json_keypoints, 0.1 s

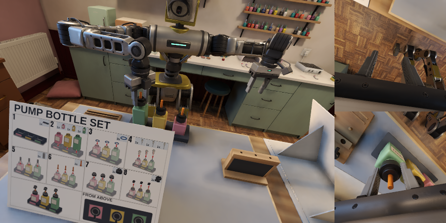R 381 -156 170, 0 0 -100, -69 72 0, 43. L 300 360 223, 0 0 -100, 2 -100 0, 52. Base. Camera 899 -98 533, -78 9 -62, 2 99 11
{"right": {"points": [381.2, -156.0, 290.3, 402.6, -178.7, 170.2, 359.0, -133.4, 170.4]}, "left": {"points": [299.5, 359.8, 343.3, 300.4, 323.8, 223.3, 299.3, 395.8, 223.3]}, "base": [0.0, 0.0, 0.000]}

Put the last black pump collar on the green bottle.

{"right": {"points": [381.7, -155.9, 288.5, 388.5, -183.3, 168.4, 374.2, -128.1, 168.5]}, "left": {"points": [299.9, 359.9, 343.0, 300.7, 323.9, 223.0, 299.6, 395.9, 223.0]}}
